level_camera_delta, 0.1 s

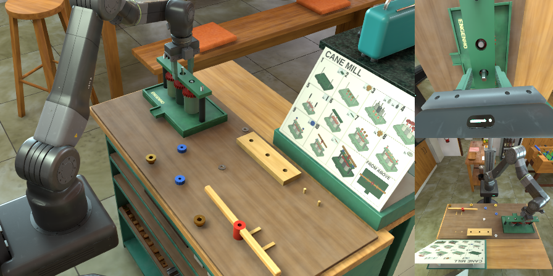R -79 862 1414, 0 100 0, 84 0 55, 50. Base. Camera 1019, 0 63 78, 100 -1 0

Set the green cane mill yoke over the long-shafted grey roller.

R499502500500500500490 B500500500
